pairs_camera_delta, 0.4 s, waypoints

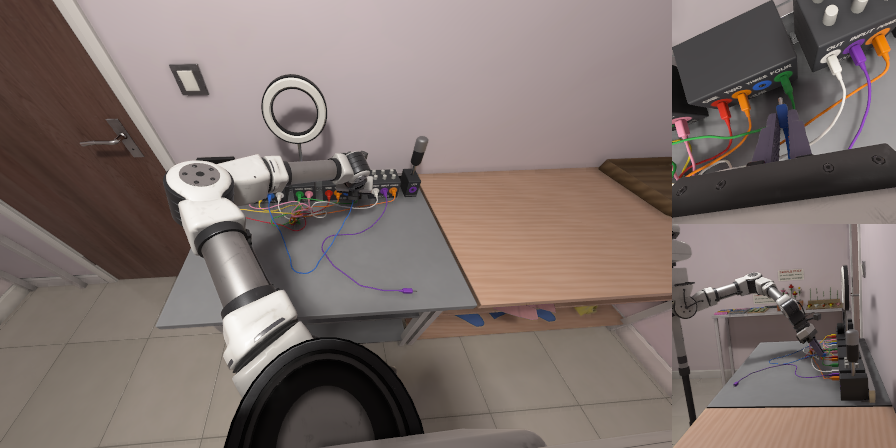R 64 -107 804, 6 18 98, 99 8 -8, 12. Base. Camera 1413, 0 -67 -74

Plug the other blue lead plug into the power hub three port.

position x=-17 y=+2 z=+42 rotation rx=+0.1 ry=-6.4 rz=-7.1 grip=-12 | base forward=+0 left=+0 turn_left=+0.0
